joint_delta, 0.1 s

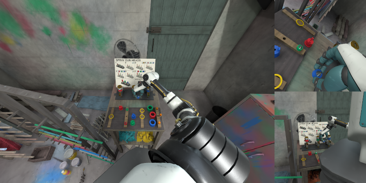R joints 14 45 90 72 -80 -48, 460 -404 934, 0 0 -100, 65 76 0, 14, tips 14 32 124, 24 61 125, 7 62 126, -10 43 56, -22 42 50. Torso joints 433. Base. Head -40 45. Camera 55 -58 1538, 54 -45 -71, -64 -77 0

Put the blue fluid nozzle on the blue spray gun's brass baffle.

R571548400552461435486t501516495i499492498m499491497r500500500l500500500
